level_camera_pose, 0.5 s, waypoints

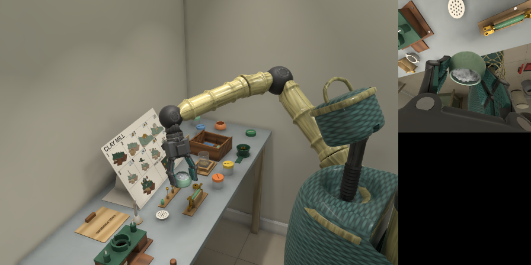R -74 752 1076, 17 91 -37, 90 1 44, 66. Camera 956, -1 46 89, 100 2 0
R482688519517591463590501544066

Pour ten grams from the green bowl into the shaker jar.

R488687549504598479598500519050
